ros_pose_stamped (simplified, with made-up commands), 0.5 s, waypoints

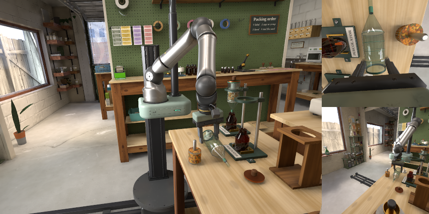R 503 163 55, -5 9 -99, 4 -99 -10, 55. Base. Camera 1150 -116 394, -95 13 -27, 14 99 -5
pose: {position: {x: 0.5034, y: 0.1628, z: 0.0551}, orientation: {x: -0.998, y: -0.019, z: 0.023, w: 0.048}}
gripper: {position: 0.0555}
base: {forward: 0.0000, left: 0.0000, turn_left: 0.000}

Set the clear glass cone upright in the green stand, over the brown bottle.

pose: {position: {x: 0.5179, y: 0.1869, z: 0.2018}, orientation: {x: -0.949, y: 0.167, z: 0.191, w: 0.186}}
gripper: {position: 0.0454}
